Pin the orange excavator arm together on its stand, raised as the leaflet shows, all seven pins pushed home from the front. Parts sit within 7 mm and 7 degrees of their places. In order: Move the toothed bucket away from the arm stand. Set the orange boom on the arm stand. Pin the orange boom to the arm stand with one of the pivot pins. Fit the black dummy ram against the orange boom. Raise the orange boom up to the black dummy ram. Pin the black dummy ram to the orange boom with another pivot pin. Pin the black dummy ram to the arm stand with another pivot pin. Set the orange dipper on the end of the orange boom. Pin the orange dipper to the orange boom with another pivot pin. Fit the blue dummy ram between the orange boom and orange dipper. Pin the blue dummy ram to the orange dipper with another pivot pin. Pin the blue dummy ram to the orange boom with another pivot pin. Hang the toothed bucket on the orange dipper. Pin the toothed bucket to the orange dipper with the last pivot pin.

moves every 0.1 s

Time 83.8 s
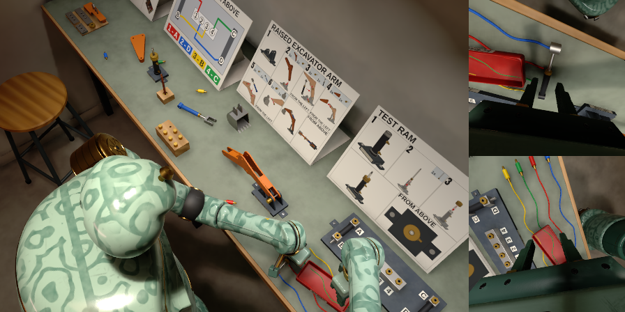C557 R572784329507599486412499452050e548710269 L539808366514598515429499570036e467769388

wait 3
L501499500
hold
hold
L499500500
hold
L499501500500500500497
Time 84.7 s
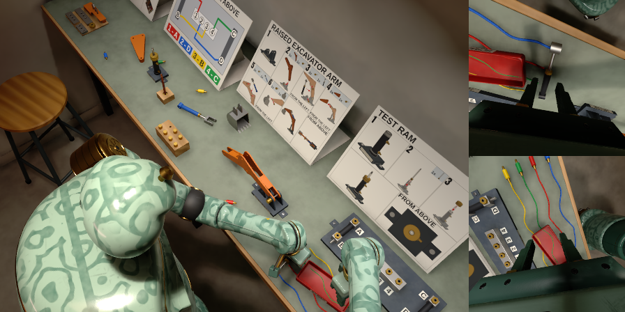C557 R572784329507599486412499452050e548710269 L539808366514598515429500570036e468769388

L499506499
L499512499501501500500
L499514500
L500513500500500500500
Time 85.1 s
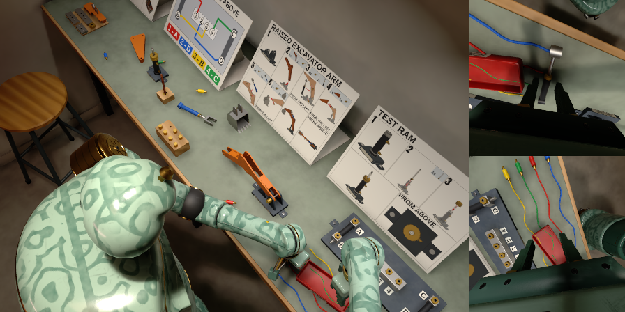C557 R572784329507599486412499452050e548710269 L539812366514598516430499571033e467769389

L500508500
hold
hold
L499499500500500500467
